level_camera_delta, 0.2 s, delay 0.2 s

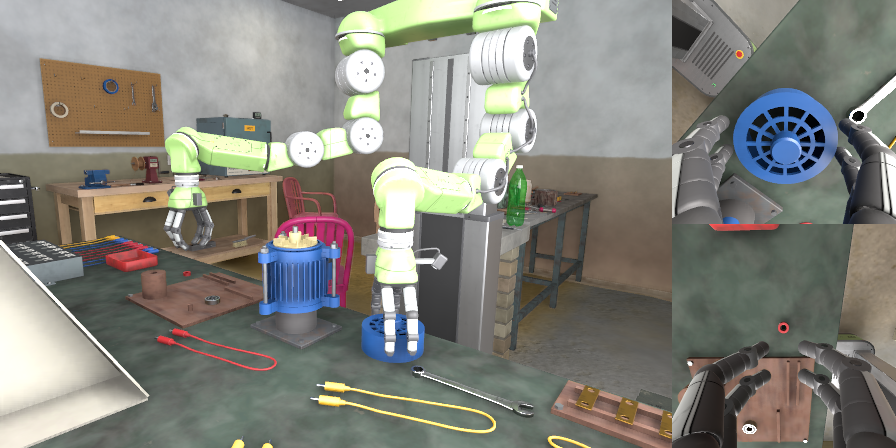R -383 262 1119, 0 100 -1, 64 1 77, 32, tips 19 -24 147, 18 24 147, -18 24 147, -18 -24 147. L 102 321 719, 0 100 0, 7 0 -100, 122, tips 18 69 146, 18 -69 146, -18 -69 147, -18 69 147. Base. Camera 356, 0 18 98, 100 -1 0

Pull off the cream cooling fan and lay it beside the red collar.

R536418463498491497501t500500500i500500500m500500500r500500500 L500500500500500500501t500500500i500499500m500499500r500500500 B500500500
